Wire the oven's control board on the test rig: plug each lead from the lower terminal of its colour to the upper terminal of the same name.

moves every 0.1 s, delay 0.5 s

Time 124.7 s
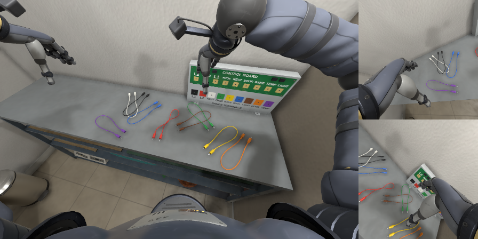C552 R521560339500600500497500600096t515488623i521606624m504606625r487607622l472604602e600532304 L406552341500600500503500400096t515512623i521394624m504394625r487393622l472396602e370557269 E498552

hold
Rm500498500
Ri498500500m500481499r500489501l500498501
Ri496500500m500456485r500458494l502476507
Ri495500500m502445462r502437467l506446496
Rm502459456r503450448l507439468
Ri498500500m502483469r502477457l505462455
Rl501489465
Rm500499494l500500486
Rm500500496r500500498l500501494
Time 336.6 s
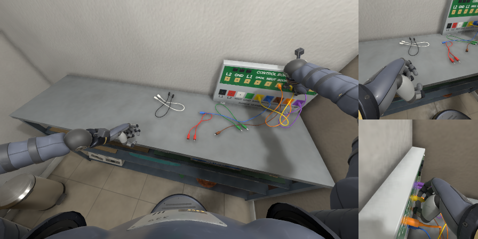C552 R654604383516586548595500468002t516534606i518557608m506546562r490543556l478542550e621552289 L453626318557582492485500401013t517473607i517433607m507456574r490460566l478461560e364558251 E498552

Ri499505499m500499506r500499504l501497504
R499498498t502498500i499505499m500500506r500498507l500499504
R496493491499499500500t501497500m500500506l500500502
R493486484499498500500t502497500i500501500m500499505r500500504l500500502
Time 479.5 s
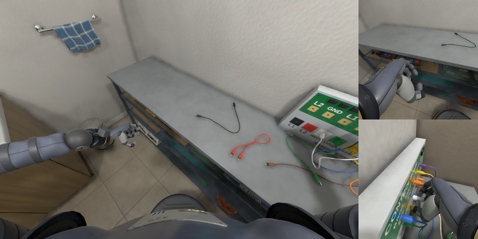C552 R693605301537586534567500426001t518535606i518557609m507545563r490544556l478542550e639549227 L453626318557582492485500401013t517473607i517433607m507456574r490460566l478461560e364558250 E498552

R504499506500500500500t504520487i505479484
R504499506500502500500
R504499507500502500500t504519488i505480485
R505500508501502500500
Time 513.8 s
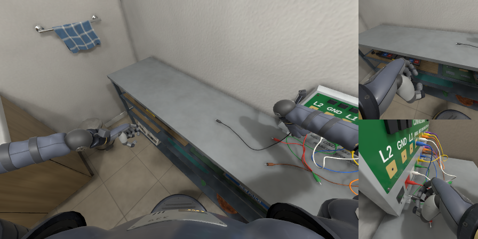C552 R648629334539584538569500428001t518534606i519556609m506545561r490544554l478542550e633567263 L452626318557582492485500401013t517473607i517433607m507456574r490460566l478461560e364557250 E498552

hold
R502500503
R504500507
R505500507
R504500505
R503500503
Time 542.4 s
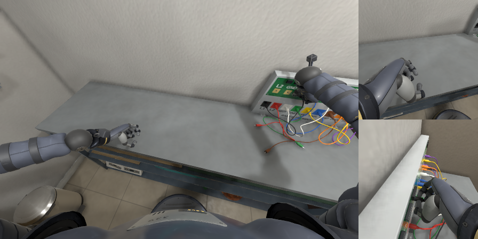C552 R659605369517586548594500466001t514535606i518557609m507545563r489543555l477542551e629562275 L452626318557582492485500401013t517473607i517433607m507456574r490460566l478461560e364558251 E498552

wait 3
Rt506518490i504481487
R501499507t506515492i504483489
Rt506514493i504485490
Rt506512494i503486491
R500500504
R499500502t504509496i502490494
Rt501503498i500496498
Rt500499500i500501500
Rt500498500i500502500
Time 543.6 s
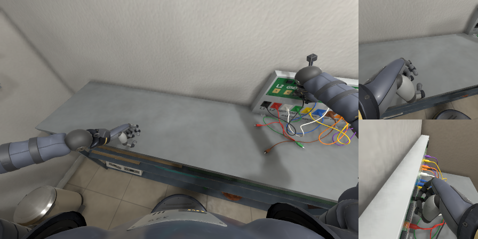C552 R659605369517586548594500466001t513535606i518557609m507545563r489543555l477542551e629562275 L452626318557582492485500401013t517473607i517433607m507456574r490460566l478461560e364558251 E498552

R500500501t500496500i500503500
Rt500495500i500503499
Rt502496501i499506499m500499505r500498504l501498503
Rt503498501i499504499m500498507r500499503l500499503
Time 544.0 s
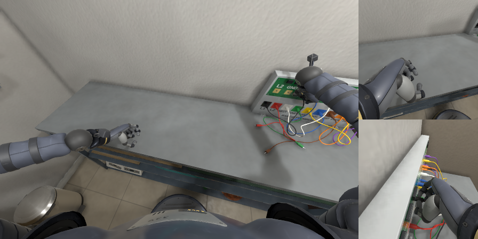C552 R659605369517586548594500466001t513535606i518558609m507545563r489543555l477542551e629562274 L452626318557582492485500401013t517473607i517433607m507456574r490460566l478461560e364558251 E498552

R500499498t503497500i499504499m500498508r501498506l500499504
R498494491t502498500m500500506r501499503l501499502
R496487481m500500504r500500502l502498504
R494480473500497500500m500501503r500500502
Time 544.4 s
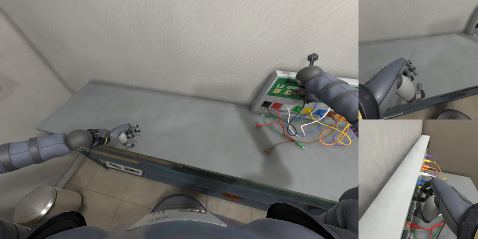C552 R659604369517586548594500466008t513530606i518562609m507545563r489543556l478542551e629562274 L452626318557582491485500401013t517473607i517433607m507456574r490460566l478461560e364558250 E498552

R493476471500492500500
R495479478500487500500r500500502l500500502
R496485486501483500500r500500502
R496489491501481500500r500500502
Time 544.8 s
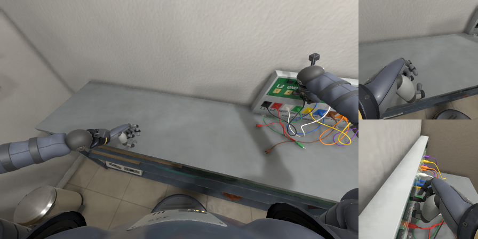C552 R658603366517586548594500466013t517527606i517567608m507543572r490541561l478540555e630561272 L452626318557582491485500401013t517473607i517433607m507456574r490460566l478461560e364558250 E498552

R494489492501481500500
R492489492501482500500r500499501
R491489492501482500500r500499501
R490490492501481501500
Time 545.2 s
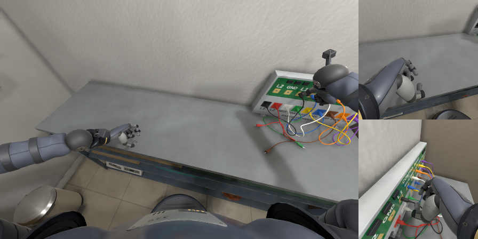C552 R655594356511586550598500480013t517527606i517567608m507544574r490541564l479539558e636557259 L452626318557582492485500401013t517473607i517433607m507456574r490460566l478461560e364558251 E498552

R489491493501481501500
R488493494501481500500
R486495495501481500500
R485497495500482501500e501498485
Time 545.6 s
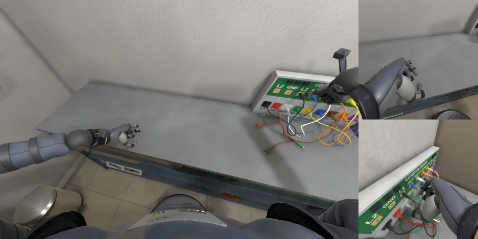C552 R652589353497585552600499507013t517527606i517567608m507544574r490541565l479539559e639552247 L452626318557582491485500401013t517473607i517433607m507456574r490460566l478461560e364558251 E498552

R484498495500482501500
R484500497501481501500
R485503497501481501500
R486506498501482501500
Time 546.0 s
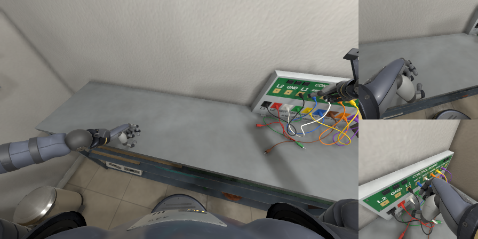C552 R647586350484584551595499531013t517527606i517567608m507544574r490540566l479539559e639548237 L452626318557582492485500401013t517473607i517433607m507456574r490460566l478461560e364558251 E498552

R486508498500481500500
R487511498500481500500
R489514499500481501500
R491516499501481501500
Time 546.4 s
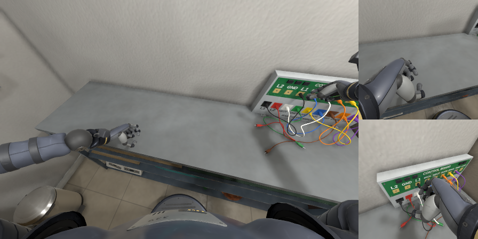C552 R640585348469584545583500556013t517527606i517567608m507544574r490540566l479539559e639547231 L452626318557582491485500401013t517473607i517433607m507456574r490460566l478461560e364557250 E498552

R493517499501482501500
R495518498500482501500
R496520498500481501500
R498525499501482500500
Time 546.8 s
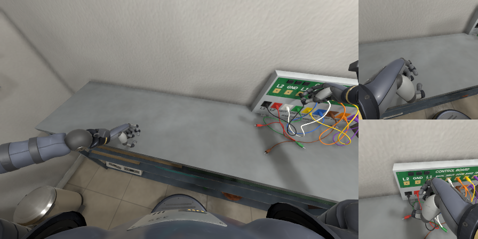C552 R633589347458583535564500577013t517527606i517567608m507544574r490540566l479539559e639546230 L452626318557582492485500401013t517473607i517433607m507456574r490460566l478461560e364558250 E498552

R499533500501485500500
R500542503500490500500
R501549506
R502551507500499500500
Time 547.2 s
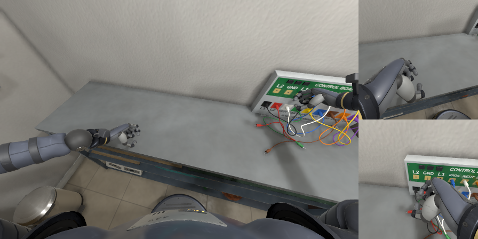C552 R630596346448582523541501591013t517527606i517567608m507544574r490540566l479539559e639548233 L452626318557582492485500401013t517473607i517433607m507456574r490460566l478461560e364557250 E498552

R502548506
R501541505
R501533505
R501524504
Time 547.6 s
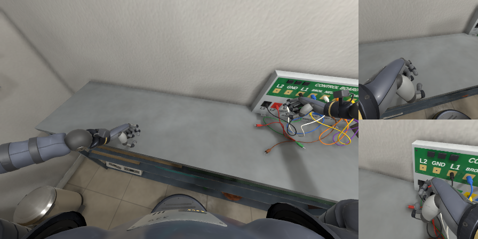C552 R629612346444582511520500598013t517527606i517567608m507544574r490540566l479539559e639551241 L452626318557582492485500401013t517473607i517433607m507456574r490460566l478461560e364558250 E498552

R500517502
R500509500
R500503500l500500501
hold
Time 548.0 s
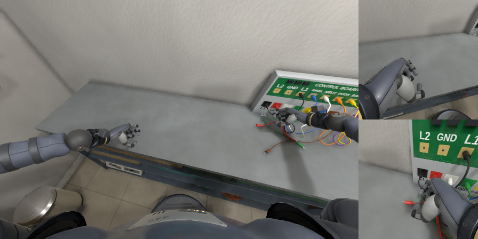C552 R630632349443582511520501598013t517527606i517567608m507544574r490540566l479539559e638557250 L452626318557582492485500401013t517473607i517433607m507456574r490460566l478461560e364557250 E498552

hold
Rl501501500
hold
hold
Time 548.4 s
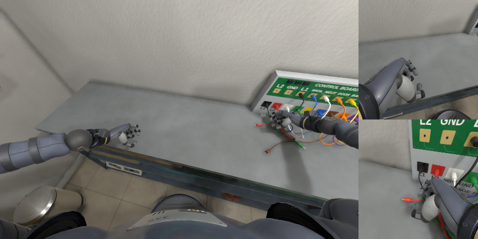C552 R630638350444582511520500598013t517527606i517567608m507544574r490540566l479539559e637561253 L452626318557582492485500401013t517473607i517433607m507456574r490460566l478461560e364558250 E498552

R494506504501493500500
R488513508501488501500
R484517509500488501500e491521519
R483516507499490500500e492520514
R485516503e494516507
R488514501500498500500e496513502
R492513499l500499500
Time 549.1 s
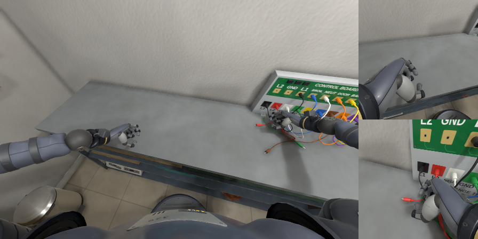C552 R629639350444582510516499599013t517527606i517567608m507544574r490540566l479540560e636562255 L452626318557582492485500401013t517473607i517433607m507456574r490460566l478461560e364558251 E498552

R494511500i500499500
R497507500
hold
Ri500498500
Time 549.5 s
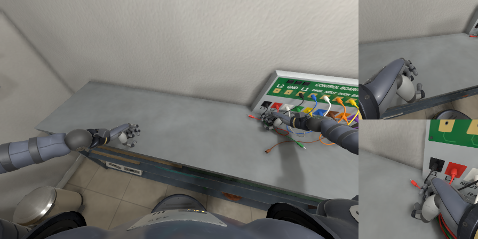C552 R623645353443582502503500600013t517527606i517567608m507544574r490540566l479540560e633569261 L452626318557582491485500401013t517473607i517433607m507456574r490460566l478461560e364557250 E498552

R499502500
Rt501505500i501495500
Ri501495500
Ri501495500
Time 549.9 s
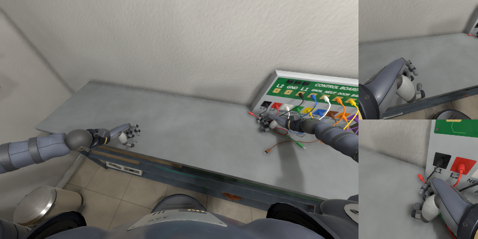C552 R621649353443582502502499600014t517527606i517568608m507544574r490540566l479539560e632572261 L452626318557582492485500401013t517473607i517433607m507456574r490460566l478461560e364557251 E498552

Ri500495500
Rt500501500i500495500
Rt500502500i501495500
Rt500503500i501495500
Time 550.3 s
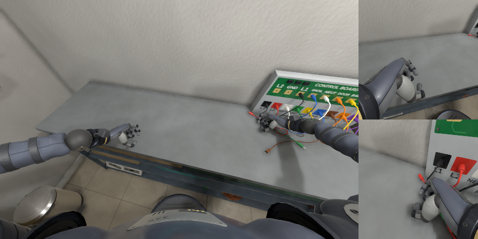C552 R621649353443582502502499600012t517528606i517566608m507544574r490540566l479539560e632572261 L452626318557582492485500401013t517473607i517433607m507456574r490460566l478461560e364557251 E498552

Rt500503500i501495500
Rt500503500i500495500
Rt500503500i500495499
Rt500503500i501495499
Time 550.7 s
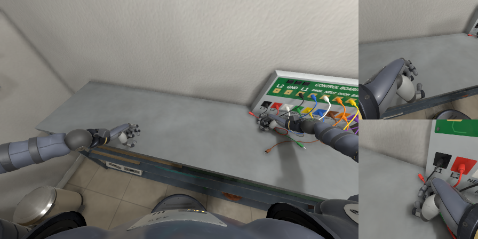C552 R621649353443582502502499600005t518532606i518561608m507544574r490540566l479539560e632572261 L452626318557582492485500401013t517473607i517433607m507456574r490460566l478461560e364557251 E498552

Rt500503500i501495499
Rt500504500
Rt500505500
Rt500506499
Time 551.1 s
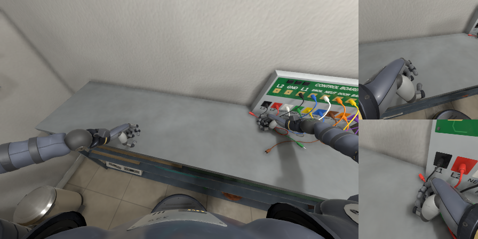C552 R620649353443582502502499600000t518536607i519554608m507544574r490540566l479539560e632572261 L452626318557582492485500401013t517473607i517433607m507456574r490460566l478461560e364557251 E498552

Rt500506499
Rt500506499i500497498
Rt500495498i499509499
Rt500487499i498516499
Rt500487499
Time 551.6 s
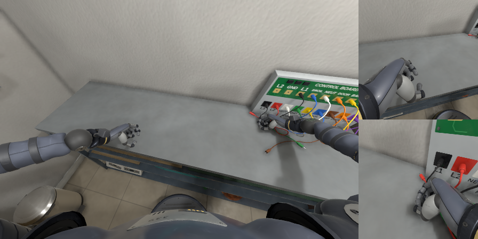C552 R620649353443582502502499600000t518538607i520550608m507544574r490540566l479539560e632572261 L452626318557582492485500401013t517473607i517433607m507456574r490460566l478461560e364557251 E498552

Rl500501500
hold
hold
R501497500
R503490500e502499497
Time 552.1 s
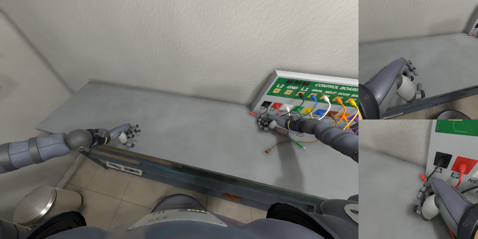C552 R620649353443582502502499600000t517536607i518558608m507544574r490540566l479539560e632572261 L452626318557582492485500401013t517473607i517433607m507456574r490460566l478461560e364557251 E498552

R509484500e502499494
R514481500e502498495
R518482500e501497497
R519485500
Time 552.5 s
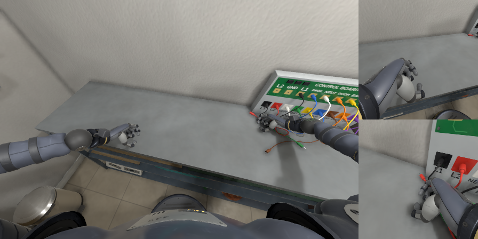C552 R620649353443582502502499600013t517527607i517566608m507544574r490540566l479539560e632572261 L452626318557582492485500401013t517473607i517433607m507456574r490460566l478461560e364557251 E498552

R517488500i500501500
R514491500
R510494500
hold
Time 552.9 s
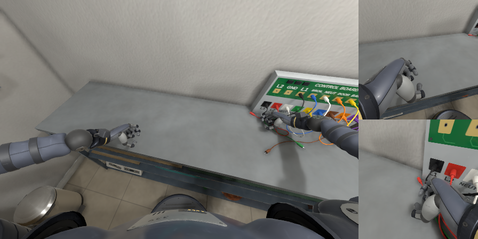C552 R625643352443582501502500600013t517527607i517567608m507544574r490540566l479540560e633572259 L452626318557582492485500401013t517473607i517433607m507456574r490460566l478461560e364558251 E498552

R501499500
hold
Rm499499500
hold
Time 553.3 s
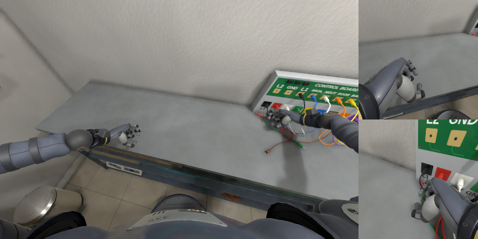C552 R631638352442582502502500600013t517527607i517567608m507544574r490540566l479540560e633571259 L452627318557582492485500401013t517473607i517433607m507456574r490460566l478461560e364558250 E498552

hold
Rr499501500
hold
hold
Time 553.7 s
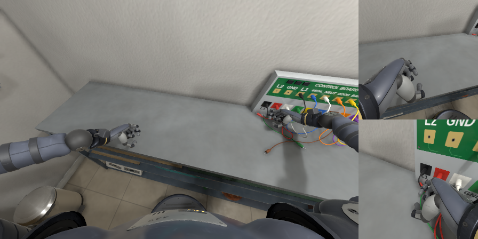C552 R632638352442582501502500600013t517527607i517567608m507544574r490540566l479540560e633571260 L452627318557582492485500401013t517473607i517433607m507456574r490460566l478461560e364558250 E498552

hold
Rm501501500e499506498
Rr501500501e499510498
Rl500499500e498512497
Re498512498
Re497512497
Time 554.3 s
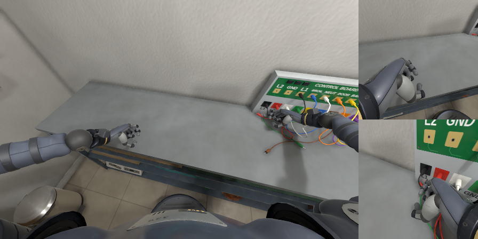C552 R632638352442582501502500600013t517527607i517567608m506543574r489541566l479540560e633571260 L452627318557582492485500401013t517473607i517433607m507456574r490460566l478461560e364558250 E498552

Re496514497
Rm500500501r500500499e496513498
Re496512499
Re495513499
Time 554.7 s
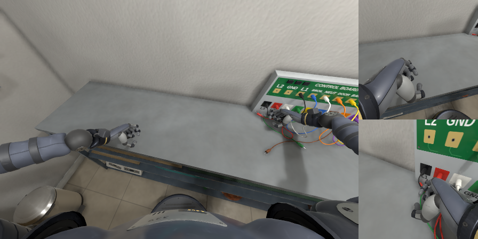C552 R632638352442582501502500600014t517527607i517568608m507544574r490541567l479539560e633574259 L452626318557582491485500401013t517473607i517433607m507456574r490460566l478461560e364558250 E498552

Rm499500500e493516500
Rr499499500e492517501
Re491517501
Re491516502
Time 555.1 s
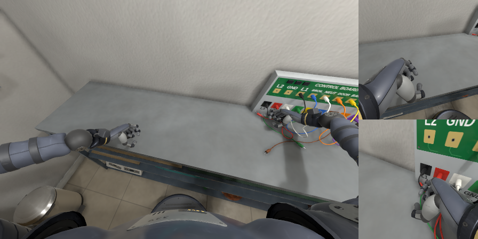C552 R632638352442582501502500600014t517527607i517568608m507544574r490541567l478539560e631580257 L452626318557582492485500401013t517473607i517433607m507456574r490460566l478461560e364558250 E498552

R499499500500501500500e492514500
R497497499500504500500r500501500e496511491
R496494497500508500500e502506481
R496493496500513501500
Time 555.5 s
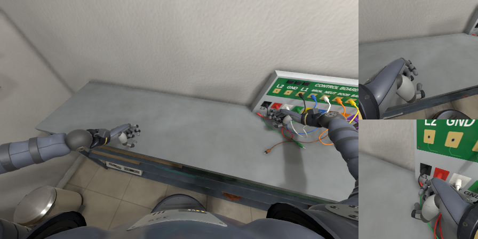C552 R632638352442582502502500600014t517527607i517568608m506544575r490540566l478539560e628586257 L452626318557582492485500401013t517473607i517433607m507456574r490460566l478461560e364558250 E498552

R496494497501516501500
R495496498501518501500
R496497499500518501500
R496498499500518501500
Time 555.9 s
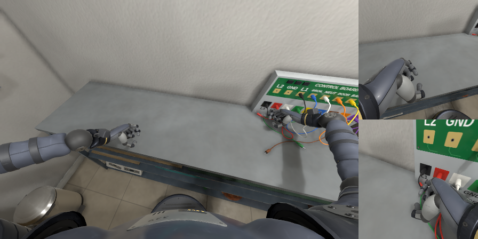C552 R631638352442582503505500600014t517527607i517568608m506544575r490540566l478539560e625592256 L452626318557582491485500401013t517473607i517433607m507456574r490460566l478461560e364558250 E498552

R497498499501518501500
R497499500501518501500
R498500501501518501500
R498500501500517501500
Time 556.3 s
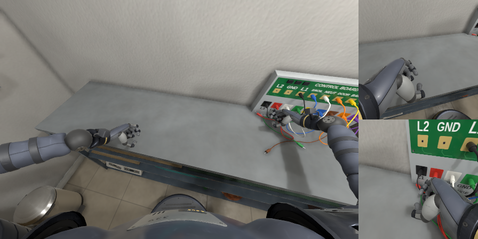C552 R630635352443581514523499597014t517527607i517568608m506544575r490540566l478539560e628592244 L452626318557582491485500401013t517473607i517433607m507456574r490460566l478461560e364558251 E498552

R498501501500518501500
R499501502501518501500
R500502503501518501500
R502502504501518501500
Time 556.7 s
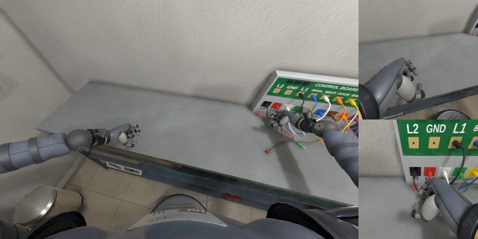C552 R629634352449580531551499586014t517527607i517568608m506544575r490540566l478539560e630588237 L452626318557582492485500401013t517473607i517433607m507456574r490460566l478461560e364558250 E498552

R502502504500518501500
R501503504500518500500
R501503505501518500500e479523511
R502504505501518501500
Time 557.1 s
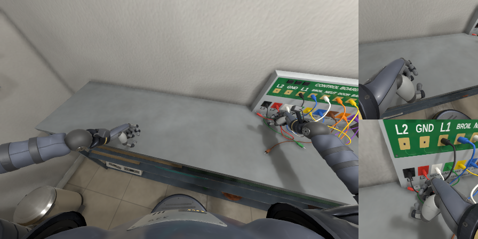C552 R628635353458579544572499570014t517527607i517568608m506544575r490540566l478539560e627593234 L452626318557582492485500401013t517473607i517433607m507456574r490460566l478461560e364557250 E498552

R503503505500518501500
R502504505500516500500
R502504506500514500500
R502504506500509500500
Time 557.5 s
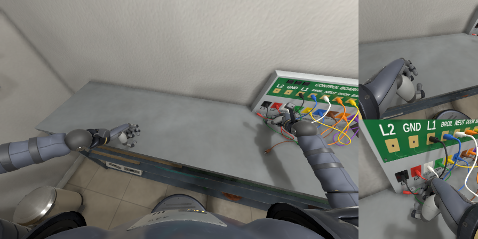C552 R629635355470579554587500548014t517527607i517568608m506544575r490540566l478539560e618606236 L452626318557582492485500401013t517473607i517433607m507456574r490460566l478461560e364557250 E498552

R502503505500505500500
hold
hold
R500500500
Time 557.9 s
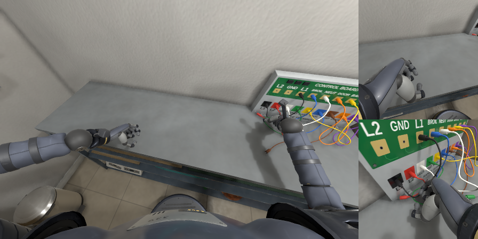C552 R631637357485578561597500525014t517527607i517568608m506544575r490540566l478539560e609614242 L452626318557582492485500401013t517473607i517433607m507456574r490460566l478461560e364558250 E498552

hold
hold
R494501495
R487502489
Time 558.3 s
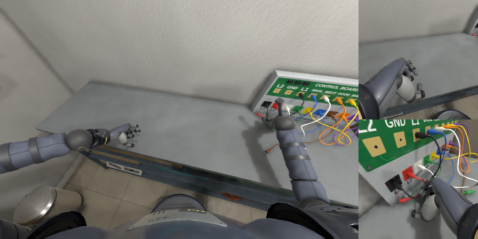C552 R632638359490578562599500515014t517527607i517568608m506544575r490540566l478539560e606616246 L452626318557582492485500401013t517473607i517433607m507456574r490460566l478461560e364558250 E498552

R483504486
R483506487
R486512493e493505492
R490517501e493505499
R498515511e494503508
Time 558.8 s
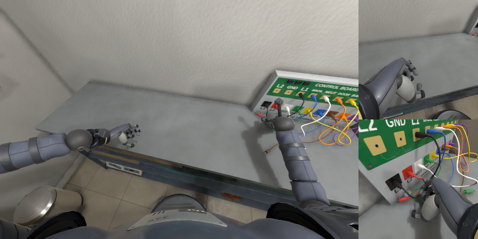C552 R630639358490578562599500515014t517527607i517568608m506544575r490540566l478539560e605617245 L452626318557582491485500401013t517473607i517433607m507456574r490460566l478461560e364557250 E498552

R504510518e496501516
R507504521e499498521
R508501522500501500500e500497522
R510499522e501495522
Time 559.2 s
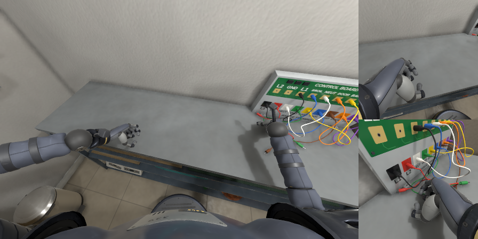C552 R624642354490578562599500515014t517527607i517568608m506544575r490540566l478539560e602619240 L452626318557582492485500401013t517473607i517433607m507456574r490460566l478461560e364558251 E498552

R510499521
R508499517
R505499513i500499500
R503499507
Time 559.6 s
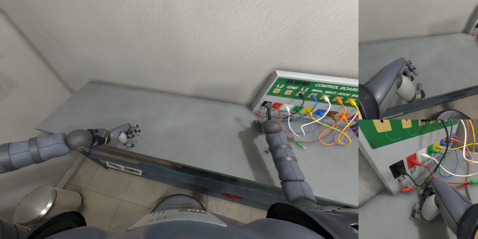C552 R625646360490578562599500515014t517527607i517568608m506544575r490540566l478539560e601620246 L452626318557582492485500401013t517473607i517433607m507456574r490460566l478461560e364558250 E498552

Ri500499499
hold
hold
hold
